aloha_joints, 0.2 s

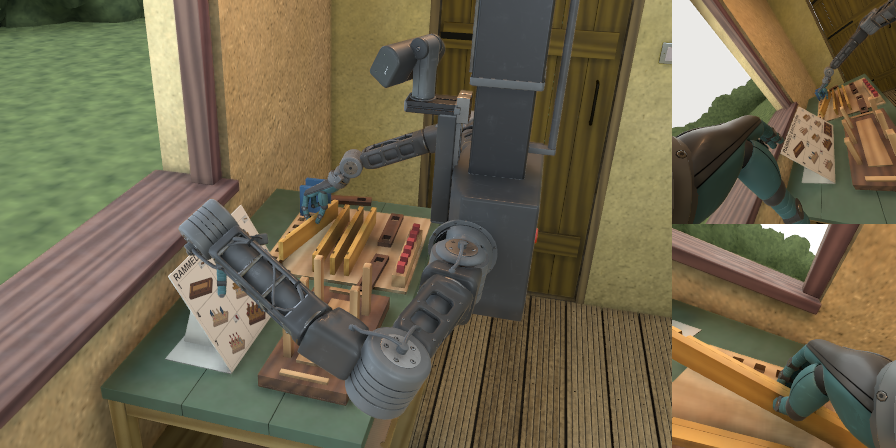R joints 78 80 -100 85 90 -29 20, 565 -520 105, 4 22 -98, 98 -17 0, 10, tips 15 33 124, 23 59 125, 7 58 125, -10 43 56. L joints 95 85 -73 107 128 -68 -37, 470 328 433, 13 -23 -96, -48 84 -26, 96, tips 15 12 123, 21 -106 124, 4 -106 125, -13 -107 122. Torso joints 398. Base. Camera -53 1332 1104, 25 -85 -46, -96 -28 0
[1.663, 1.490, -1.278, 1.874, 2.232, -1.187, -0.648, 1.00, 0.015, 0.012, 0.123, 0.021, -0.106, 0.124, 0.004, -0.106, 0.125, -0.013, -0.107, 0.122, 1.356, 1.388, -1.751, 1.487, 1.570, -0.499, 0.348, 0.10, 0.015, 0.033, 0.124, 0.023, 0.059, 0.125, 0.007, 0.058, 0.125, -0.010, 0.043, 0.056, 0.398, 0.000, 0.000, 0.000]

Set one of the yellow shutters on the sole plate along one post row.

[1.663, 1.490, -1.278, 1.874, 2.232, -1.187, -0.648, 1.00, 0.015, 0.012, 0.123, 0.021, -0.106, 0.124, 0.004, -0.106, 0.125, -0.013, -0.107, 0.122, 1.360, 1.391, -1.746, 1.490, 1.573, -0.508, 0.346, 0.00, 0.018, 0.062, 0.111, 0.022, 0.046, 0.120, 0.005, 0.043, 0.118, -0.010, 0.043, 0.056, 0.398, 0.000, 0.000, 0.000]
